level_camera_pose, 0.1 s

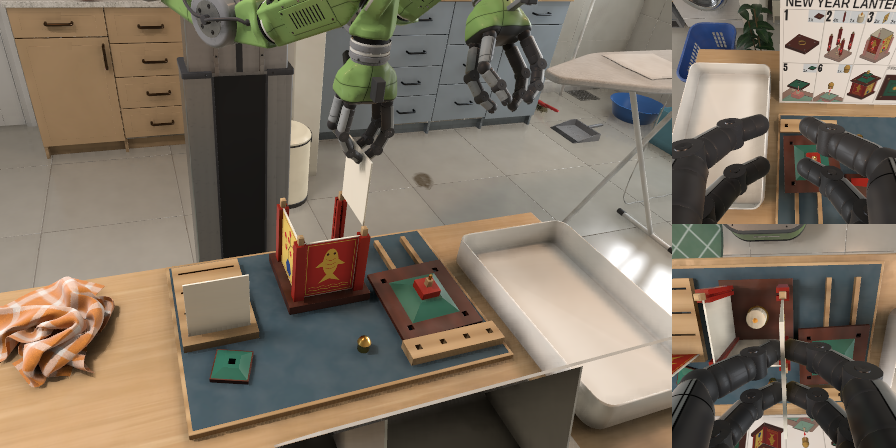R 69 401 763, 0 100 0, 94 0 33, 0, tips 18 -7 145, 18 6 146, -18 6 146, -18 -6 146. L 283 289 746, 21 76 -61, -94 0 -33, 22, tips 18 18 146, 18 -19 146, -18 -19 146, -18 19 146. Base. Camera 679, 5 59 81, 100 -8 0
R517600441500600500594500533000t500500500i500500500m500500500r500500500 L571572436521576439406500467022t500500500i500500500m500500500r500500500 B500500500

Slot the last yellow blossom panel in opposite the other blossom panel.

R517602441500600500594500533001t500521487i500468478m500469480r500532479
